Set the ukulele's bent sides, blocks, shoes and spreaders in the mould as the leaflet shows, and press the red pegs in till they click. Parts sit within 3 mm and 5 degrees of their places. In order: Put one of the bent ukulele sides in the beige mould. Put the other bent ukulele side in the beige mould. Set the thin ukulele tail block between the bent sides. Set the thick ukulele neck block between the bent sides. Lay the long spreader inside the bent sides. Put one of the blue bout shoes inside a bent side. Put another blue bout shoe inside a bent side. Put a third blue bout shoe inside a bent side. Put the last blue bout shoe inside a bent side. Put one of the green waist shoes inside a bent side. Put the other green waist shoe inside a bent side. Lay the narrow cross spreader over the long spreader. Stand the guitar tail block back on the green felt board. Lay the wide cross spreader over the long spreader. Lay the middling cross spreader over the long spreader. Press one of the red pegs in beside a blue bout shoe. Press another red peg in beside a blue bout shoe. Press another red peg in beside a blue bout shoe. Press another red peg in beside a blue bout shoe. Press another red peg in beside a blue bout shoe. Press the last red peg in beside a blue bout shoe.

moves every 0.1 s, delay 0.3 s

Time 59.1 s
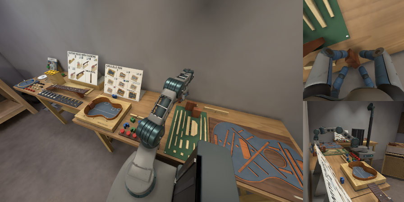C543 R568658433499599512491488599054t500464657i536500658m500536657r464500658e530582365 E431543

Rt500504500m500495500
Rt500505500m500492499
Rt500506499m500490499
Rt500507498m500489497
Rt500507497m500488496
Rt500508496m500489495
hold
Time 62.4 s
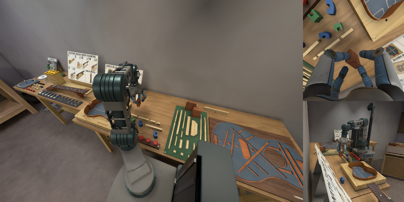C543 R469634398506599511521488597040t500472657i536500658m500530658r464500658e466550322 E431543

R436504485500505500500
R439509486500504500500
R454524489500503500500
R471536494500502500500
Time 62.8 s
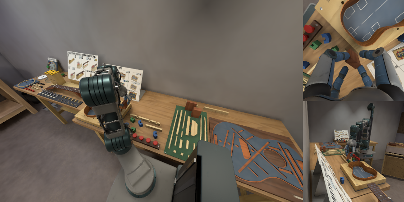C543 R443634392507599510529488595040t500472657i536500658m500530658r464500658e458550318 E431543

R486535497
R495526499500500501500
R501514500
hold
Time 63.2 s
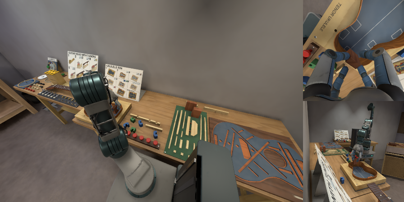C543 R425645388509599510534488593040t500472657i536500658m500530658r464500658e448552320 E431543

R501500500
hold
hold
R504500499501500500500
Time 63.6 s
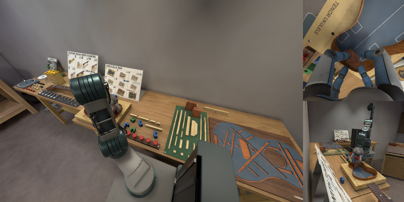C543 R425650388508599510534488593040t500472657i536500658m500530658r464500658e446553323 E431543

R508500498
R510501496
R510503497
R508507497
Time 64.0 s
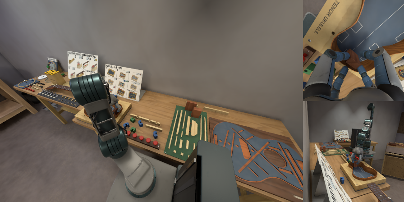C543 R426650387508599511534487593040t500472657i536500658m500530658r464500658e447552322 E431543

R505510498
R503509499
R502507499
R502505499
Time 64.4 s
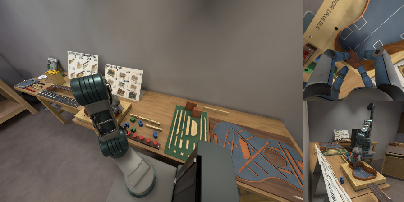C543 R430652386508599511534487593040t500472657i536500658m500530658r464500658e448552321 E431543

R501504499
hold
hold
Rt500492500m500506500
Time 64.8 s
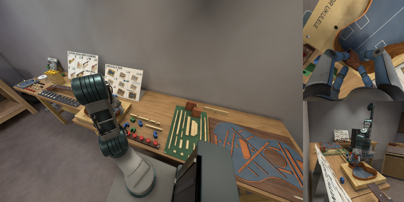C543 R431655386508599511534487593040t500472657i536500658m500530658r464500658e448552322 E431543

Rt500486500m500509500
Rt500484499m500510500
Rt500493500m500504500
Rt500499501m500498500
Rt500506502m500496500
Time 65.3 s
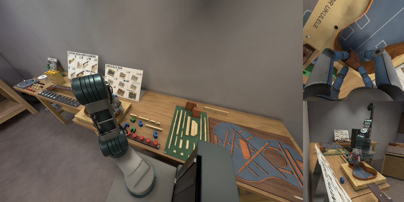C543 R431656386508599511534487593050t500465657i536500658m500534658r464500658e448552322 E431543

hold
Rm500498500
Rt500503501
Rt500503501
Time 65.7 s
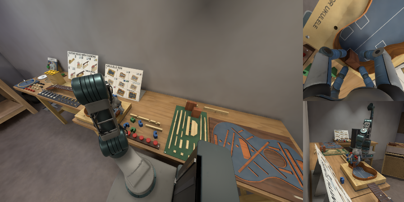C543 R430655386508599511534487593056t500461658i536500658m500536658r464500658e448552322 E431543

hold
hold
hold
R500497500
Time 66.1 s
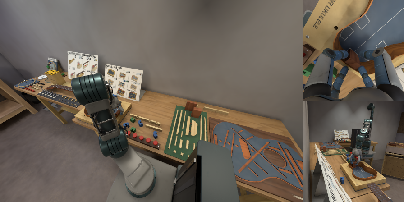C543 R431656386508599511534487593049t500466659i536500658m500535658r464500658e448552322 E431543

R500494500
R500491500
R499489500
R499486501
R499484501m500500499
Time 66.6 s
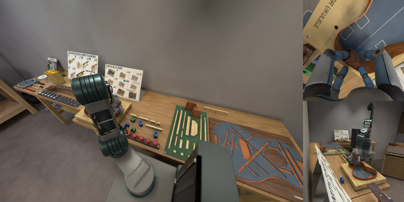C543 R431654386508599511534487593048t500468659i536500658m500535658r464500658e448552322 E431543

R499483500
R499484500
R499490500
R500496500
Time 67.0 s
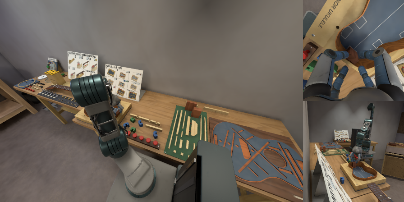C543 R430649386508599511534487593048t500468659i536500658m500534658r464500658e449551319 E431543

hold
hold
hold
R506494500500498500500t500507498i489500500m500495500r511500500
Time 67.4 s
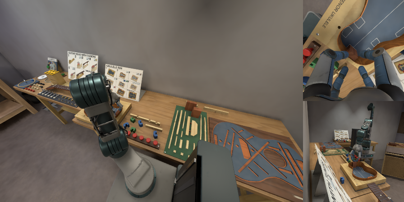C543 R430644386508599511534487593048t500468659i536500658m500534657r464500658e450551318 E431543

R514489500500496500500
R530492500499490501500i494500500r506500500
R545501501497484501500i496500500m500495500r504500500
R556507501496478502500
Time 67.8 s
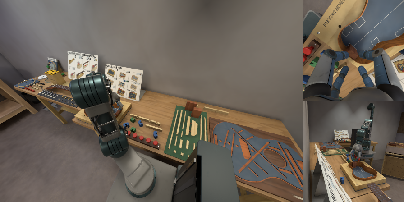C543 R432643386508599511532487594042t500471658i532500658m500532657r469500658e451551317 E431543

R560510501495474502500t500503499i494500498m500496499r506500498
R560511500495472501500t500500501i499500500m500498500r501500500
R559511501495473500500t500499500r499500500
R556512501495475500500
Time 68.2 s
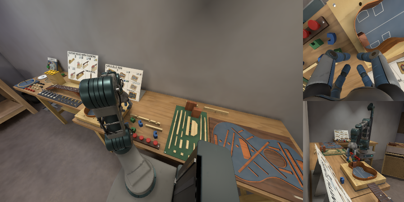C543 R451643386503600509507491599034t500474657i526500658m500527657r474500658e459550315 E431543

R551512501496479500500
R539512500497485499500
R525512500499491499500
R511508500
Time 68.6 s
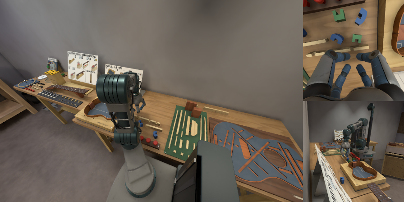C543 R475648386500600502470498595032t500474657i525500658m500526657r475500657e470550319 E431543

hold
hold
hold
R500500500
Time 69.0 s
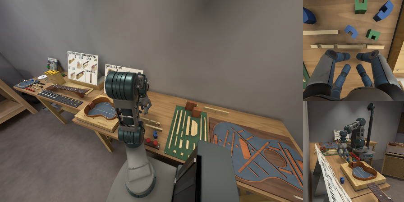C543 R484652386500600501459499591032t500474657i525500658m500526657r474500658e475550324 E431543

R500501499
R497505494
R494509489499500500500
R492513486
R492517486
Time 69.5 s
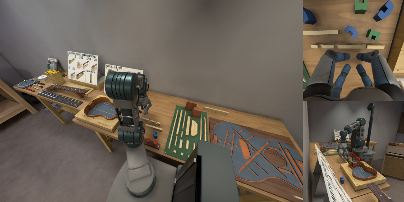C543 R484652386500600501459500591032t500474657i525500658m500526657r474500658e475550324 E431543

R493520489
R496521493
R499519497
R500515499
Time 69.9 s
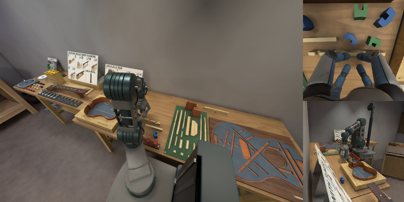C543 R481658381500600500459500591032t500474657i525500658m500526657r474500658e474550323 E431543

hold
R500502500
R500500500
hold
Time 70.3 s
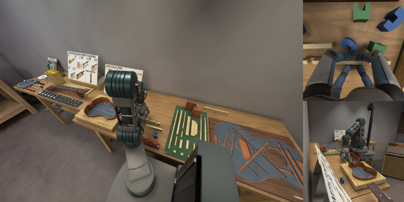C543 R480666379500600500459500591032t500474657i525500658m500526657r474500658e474551327 E431543

hold
Rt500510500i495500500m500490500r510500500
hold
Rt500504500i494500500m500495500r505500500
Rt500499500i494500500m500501500r500500499
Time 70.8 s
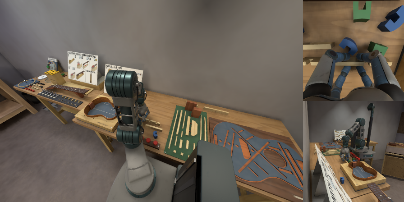C543 R480666379500600500459500591032t500474657i525500658m500525657r475500658e474551328 E431543

Rt500507497i491500496m500490495r511500495
Rt500518491i476500486m500474485r527500485
Rt500526484i465500474m500462473r539500473
Rt500525484i465500474m500463473r538500473
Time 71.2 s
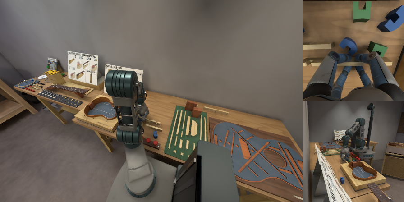C543 R480666379500600500459500591021t500480658i520500658m500520658r480500658e474551328 E431543

Rt500524485i467500476m500464475r536500474
Ri467500476r537500474
Rt500524485i466500475m500463474r537500473
hold
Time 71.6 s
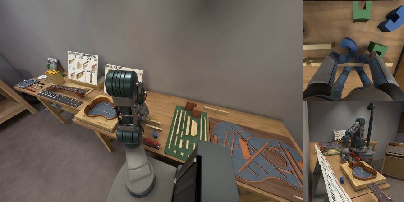C543 R480666379500600500459500591015t500483656i517500657m500517657r483500657e474551328 E431543

hold
R500488500
R499475500
R497461500
R492453502
R475456506
R458467510
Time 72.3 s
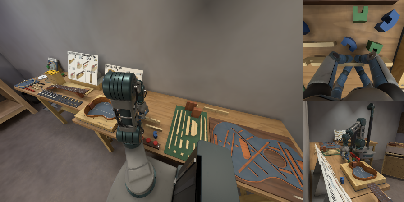C543 R480659379500600500459500591015t500483656i517500657m500517657r483500657e474550323 E431543

R445482513
R440493515500500501500
R439499515t500524486m499464474
R439500514
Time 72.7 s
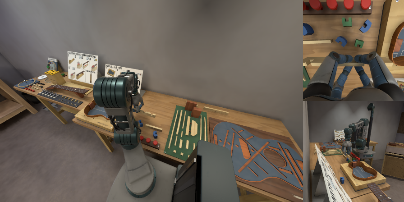C543 R468643382500600500459500591015t500483656i517500657m500517657r483500657e470550315 E431543

R439500514500499502500m499464474
R439500515i466500476m499464474
R439501515m499464474
R439501515501500501500t500523486m498464474
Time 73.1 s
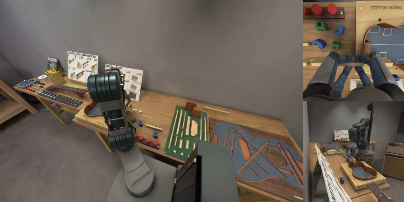C543 R442642388500600500459500591015t500483656i517500657m500517657r483500657e461550322 E431543

R439500514i467500476m498464475
R440500515501500502500m498464475
R444502514501499502500m498464474
R451504512m498464474
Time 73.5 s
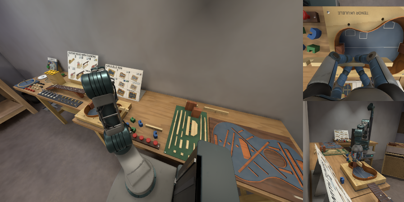C543 R417643394499600500459500591015t500483656i517500657m500517657r483500657e450554332 E431543

R466508508m498464474
R482511505i466500476m498464474
R494508502501500501500m498464474
Rm498464474
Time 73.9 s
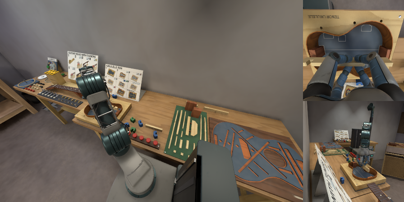C543 R395644400498600500458499591015t500483656i517500657m500517657r483500657e437562340 E431543

Rm498464474
Rm498464474
Rm498464474
Rt499523486m498464474
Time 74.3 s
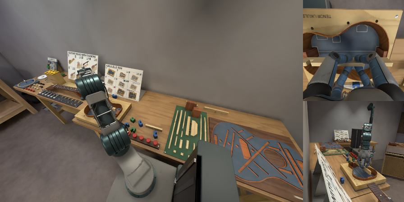C543 R392646400497600501458498591015t500483656i517500657m500517657r483500657e434564342 E431543

R500500500t499523486m498464474
R499502501501501499500t499523486m497464474
R499504501t499523486m497464474
R498505500501501498500t499523486m497464474
R499506500501500499500t499523486m497464474
R499506500t499523486m497464474
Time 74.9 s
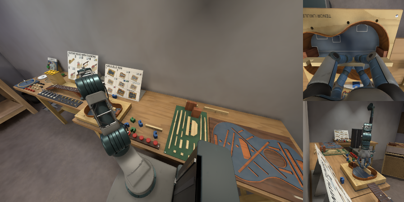C543 R392647401497600501459498591015t500483656i517500657m500517657r483500657e434564342 E431543

R500505500t499523486m497464474
Rt499523486m497464474
R501501499t499523486m497464474
R504500498t499523486m497464474
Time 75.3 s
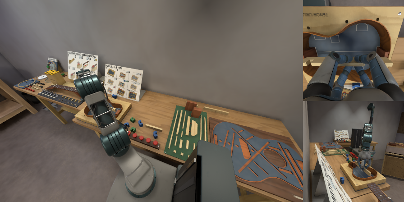C543 R391649401499600502459497591015t500483656i517500657m500517657r483500657e432565342 E431543

R504501498500500499500t499523486m497464474
R502503500499500498500t499523486m497464474
R499505500499500497500t499523486m497464474
R499506500t499523486m497464474
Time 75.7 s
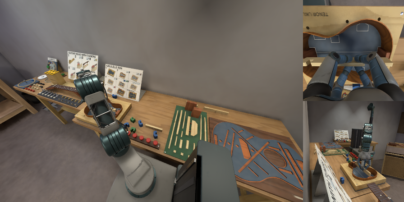C543 R392650400499600503459497591015t500483656i517500657m500517657r483500657e433564342 E431543

R499505500500500499500t499523486m497464474
R499505500t499523486m497464474
R499506501t499523486m497464474r538500472
R499506500t499523486i467500476m497464474
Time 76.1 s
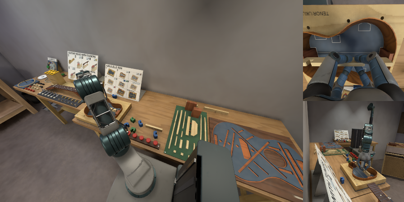C543 R392652400502600502459499591015t500483656i517500657m500517657r483500657e431566343 E431543

R500505500t499523486m497464474
R500505500t499523486m497464474
R500506500t499523487m497464474r537500473
R500506500t499523486m497464474
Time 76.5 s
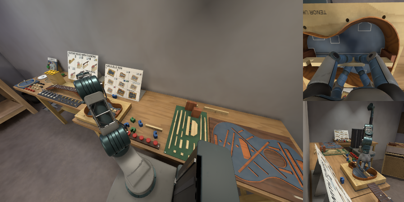C543 R392654401502600502459499591015t500483656i517500657m500517657r483500657e430567344 E431543

R500505500t499523486m497464474r537500472
R500505500t499523486m497464474
R500506500t499523486m497464474r538500472
R500506500t499523486m496464474
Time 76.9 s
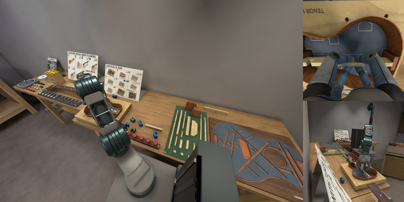C543 R392657401502600502459499591015t500483656i517500657m500517657r483500657e430567344 E431543

R500506500t499523487m496464474r537500473
R500505499t499523487m496464474
R500505499t499523486m496464474
R500505500t499523486m496464474
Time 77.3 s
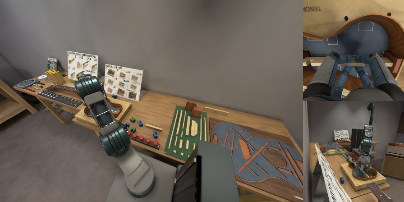C543 R392659401502600501459499591015t500483656i517500657m500517657r483500657e430568345 E431543

R500506500t499523486m496464474
R500506500t499523486m496464474
R500506500t499523487m496464475
R500505500t499523487m496464475
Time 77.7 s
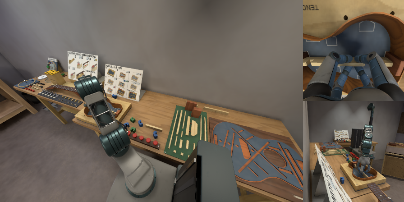C543 R392662400502600502459499591015t500483656i517500657m500517657r483500657e429568345 E431543

R500504500t499523487i467500477m496464474
Rt499523487m496464474
Rt499523486i468500477m496464474
Rt499523486m496465474
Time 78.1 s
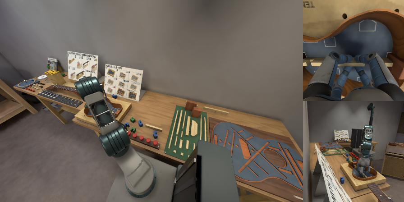C543 R392664400502600501459499591015t500483656i517500657m500517657r483500657e429569346 E431543

Rt499522487m496465475
Rt499517491i475500484m497472483r529500482
Rt500506497i491500495m499490495r511500495
Rt500499500i501500500m500501500r499500500
Rt500497500i503500500m500503500r497500500
Rt500496500i504500500m500504500r495500500
Rt500489500i510500500m500511500r489500500
R500501500t500488500i511500500m500512500r488500499
Rt500494500i507500500m500508500r493500499
Ri502500500m500502500r498500500
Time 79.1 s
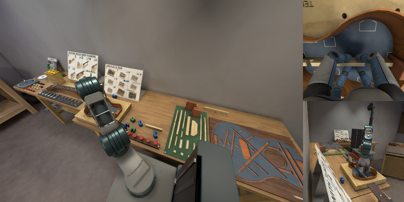C543 R392665401502600502459499591022t500479657i521500657m500521657r479500658e429569346 E431543

hold
Rt500501501r501500501
hold
hold
hold
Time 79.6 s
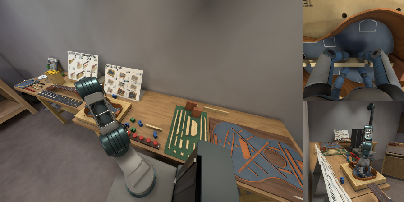C543 R392665401502600502459499591041t500470657i530500657m500530657r470500658e428569346 E431543

hold
R500496500
R500492500
R500487500
R500484500
R500479500
R500475500
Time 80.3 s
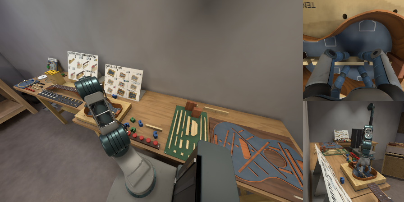C543 R392663401502600502459499591040t500471658i530500657m500530657r470500658e429569346 E431543

R500477500
R500481500
R500490500
hold
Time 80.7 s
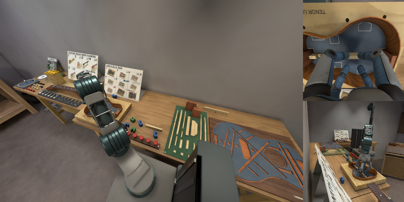C543 R392654401502600502459499591040t500471658i530500657m500530657r470500658e430567344 E431543

R500500500
hold
hold
Rt500481500i512500501m500501500r507500501
Rt500476502i518500504r517500493
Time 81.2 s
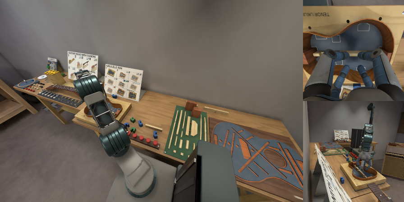C543 R392650401502600502459499591040t500471658i530500657m500530657r470500658e431566343 E431543

Rt500475501i519500503r517500493
Rt500477499i519500502r517500492
Ri519500500r516500490
Ri519500500r515500490
Ri519500498r515500489
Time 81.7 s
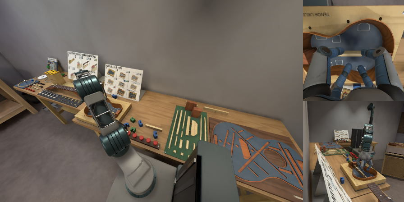C543 R392650400502600502459499591064t500448659i545500660m500531657r484500654e431566343 E431543

Ri519500497r514500488
Ri519500496r513500488
Ri519500495r512500487
Ri519500494r511500486
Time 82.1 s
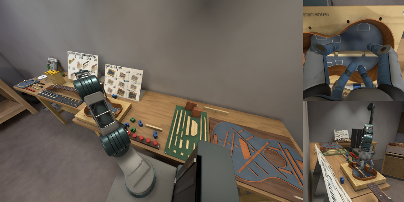C543 R392650400502600502459499591079t500432658i567500660m500531657r502500642e431566343 E431543

Ri518500493r510500486
Ri518500492r507500488
R503496499i515500493r504500490
R508488498499500500500i511500494r502500492
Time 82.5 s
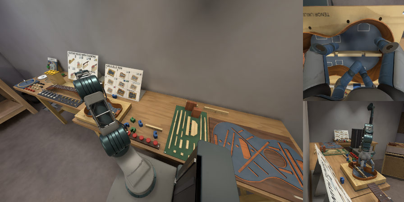C543 R392650400502600502459499591080t500432658i590500655m500531657r517500627e431566343 E431543

R521485495498500501500i509500495r501500493
R538490491498499502500i507500496r500500493
R552495488497498502500i506500497r500500494
R558497486495498503500i505500497r500500494
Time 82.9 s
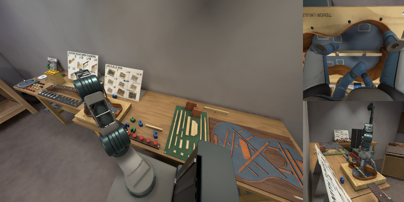C543 R393648400502600501459500591080t500432658i609500647m500531657r524500614e432565342 E431543

R560499486494498503500i505500497r500500494
R561500486494498504500i506500496r499500494
R561500485493498504500i505500496r499500494
R561500485493498503500i505500496e535493495
